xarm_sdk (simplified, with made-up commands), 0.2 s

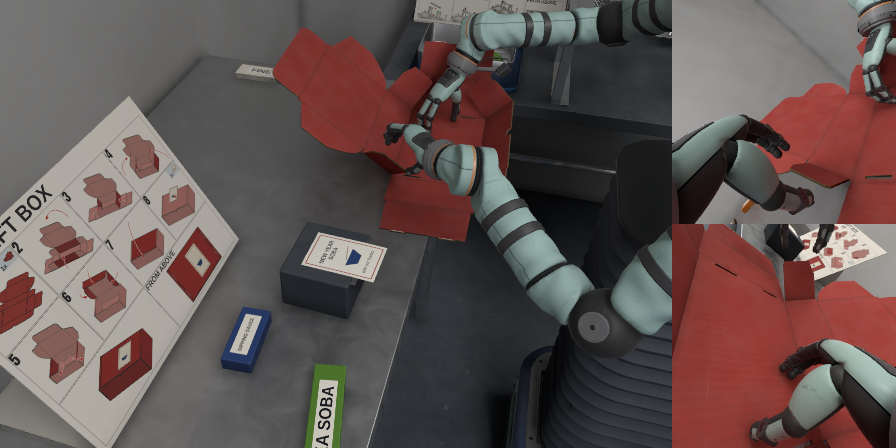R 511 -246 814, 1 1 -100, 64 77 1, 62, tips 12 1 104, 18 75 105, 3 76 105. L 546 2 895, 46 -39 -80, -62 51 -60, 50, tips 13 -8 104, 17 -70 106, 3 -71 106. Base. Camera 384 919 1556, 22 -71 -67, -96 -29 -1
right.set_servo_cartesian([511.4, -246.2, 814.1, 179.4, 0.1, 140.4])
right.set_gripper_position(652)
right.move_thumb(12.3, 0.8, 104.0)
right.move_index(17.8, 74.9, 105.4)
right.move_middle(3.2, 75.6, 104.6)
left.set_servo_cartesian([545.6, 2.2, 894.8, -143.2, -0.3, -129.7])
left.set_gripper_position(525)
left.move_thumb(12.6, -8.3, 104.5)
left.move_index(17.4, -70.4, 105.9)
left.move_middle(3.2, -70.9, 105.6)
base.move(0.0, 0.0, 0.0)

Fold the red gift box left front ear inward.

right.set_servo_cartesian([510.1, -247.3, 799.8, 179.8, -0.1, 140.4])
right.set_gripper_position(638)
right.move_thumb(12.3, 3.0, 104.4)
right.move_index(17.6, 75.3, 105.7)
right.move_middle(3.5, 75.7, 105.5)
left.set_servo_cartesian([497.3, 6.6, 896.7, -148.7, 6.0, -134.0])
left.set_gripper_position(523)
left.move_thumb(12.4, -8.3, 104.5)
left.move_index(17.4, -70.5, 105.9)
left.move_middle(3.2, -71.0, 105.6)
base.move(0.0, -0.2, 0.0)
